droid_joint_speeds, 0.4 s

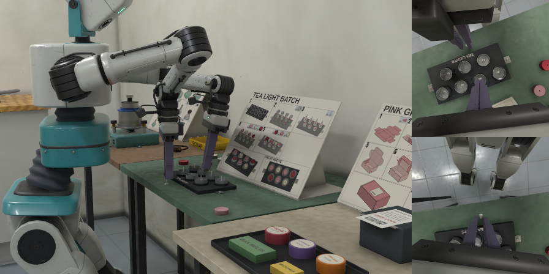R joints 107 7 -115 114 -83 63 -78, 312 7 831, 0 0 -100, 0 100 0, 17. L joints 83 18 -88 84 -86 93 -109, 436 48 845, -20 -2 -98, -9 100 0, 1. Torso joints 320. Base. Camera 146 -1644 1242, 17 97 -18, 99 -17 -1

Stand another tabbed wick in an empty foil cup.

[0.00, 0.00, 0.00, 0.00, 0.00, 0.00, 0.00, 1.00, 0.00, 0.00, 0.00, 0.00, 0.00, 0.00, 0.00, 0.87, 0.000, 0.000, 0.000, 0.000]
